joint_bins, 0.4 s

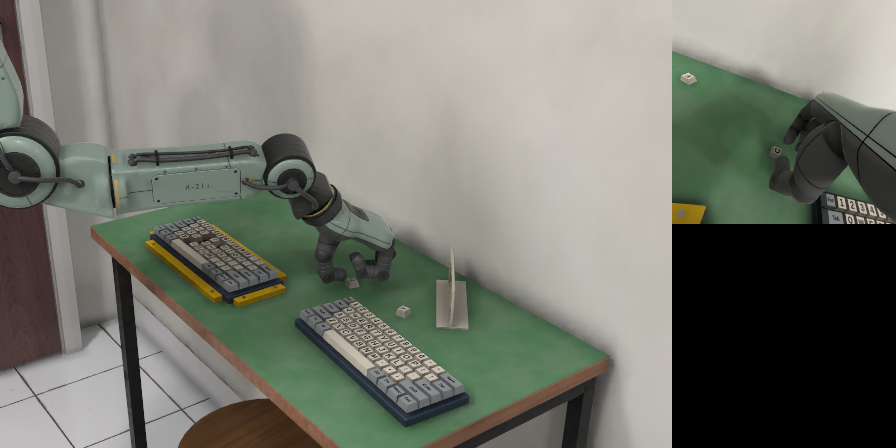R joints -10 9 82 14 -55 -6, 618 170 15, -5 17 -98, 96 27 0, 10, tips 22 35 129, 23 78 131, 8 52 90, -13 48 80. Torso joints 732. Base. Camera 506 -1043 650, 6 91 -41, 100 -7 1

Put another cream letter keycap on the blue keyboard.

127 129 126 128 130 128 23 128 128 128 128 128 128 128 128 128 128 128 128 128 128 128 128
